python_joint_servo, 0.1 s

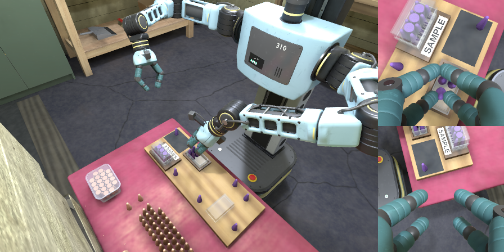R joints 94 82 -89 112 114 -73 43, 443 -268 204, 13 48 -87, 97 -26 0, 28, tips 19 -22 131, 19 22 131, -19 22 131, -19 -23 131. L joints 106 35 -117 114 87 -39 105, 452 5 114, 21 -45 -87, -91 -42 0, 0, tips 19 5 130, 19 -8 130, -19 -10 131, -19 10 131. Torso joints 436. Base. Camera 760 349 710, -43 -52 -73, -78 63 0
right.servo_j([1.644, 1.427, -1.551, 1.958, 1.990, -1.282, 0.752])
right.gripper.move(0.028)
right.move_thumb(0.019, -0.022, 0.131)
right.move_index(0.019, 0.022, 0.131)
right.move_middle(-0.019, 0.022, 0.131)
right.move_ring(-0.019, -0.023, 0.131)
left.servo_j([1.847, 0.606, -2.049, 1.990, 1.514, -0.682, 1.828])
left.gripper.move(0.000)
left.move_thumb(0.019, 0.005, 0.130)
left.move_index(0.019, -0.008, 0.130)
left.move_middle(-0.019, -0.010, 0.131)
left.move_ring(-0.019, 0.010, 0.131)
torso.move(0.436)
base.move(0.000, 0.000, 0.000)

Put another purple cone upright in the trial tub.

right.move_ring(-0.019, -0.022, 0.131)
left.servo_j([1.843, 0.606, -2.051, 1.987, 1.514, -0.679, 1.824])
left.move_thumb(0.019, 0.003, 0.129)
left.move_index(0.019, -0.004, 0.129)
left.move_middle(-0.019, -0.004, 0.129)
left.move_ring(-0.019, 0.004, 0.129)
